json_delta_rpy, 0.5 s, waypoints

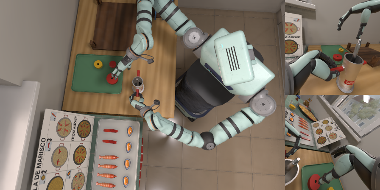R 527 -335 200, 25 -6 -97, 96 -6 25, 73, tips 13 -4 105, 20 82 106, 5 82 106. L 531 -221 101, -54 -57 -62, -70 71 -4, 9, tips 13 -27 104, 17 -48 105, 4 -49 105. Base. Camera 648 -43 1067, -14 -16 -98, -75 66 0

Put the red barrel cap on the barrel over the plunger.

{"right": {"position": {"x": 42.1, "y": -71.9, "z": -120.2}, "rotation": {"roll": 3.8, "pitch": 14.7, "yaw": 15.9}, "grip": 0.94, "thumb": {"thumb_x": 0.2, "thumb_y": -1.4, "thumb_z": -0.1}, "index": {"index_x": -0.2, "index_y": 1.0, "index_z": -0.1}, "middle": {"middle_x": 0.3, "middle_y": 2.0, "middle_z": -0.2}}, "left": {"position": {"x": 0.5, "y": -0.1, "z": -0.5}, "grip": 0.00, "thumb": {"thumb_x": 0.4, "thumb_y": -9.4, "thumb_z": -2.9}, "index": {"index_x": -0.3, "index_y": 4.8, "index_z": -1.8}, "middle": {"middle_x": 0.2, "middle_y": 4.6, "middle_z": -2.0}}, "base": {"forward": -0.1, "left": 0.0, "turn_left": 0.0}}
